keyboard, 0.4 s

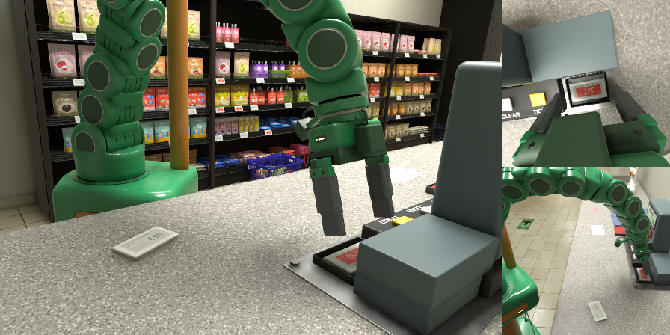R 150 197 463, 21 94 -27, -79 -1 -62, 94. Camera 266, 1 28 96, 100 -4 0

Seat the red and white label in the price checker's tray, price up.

> a24 r31 w31
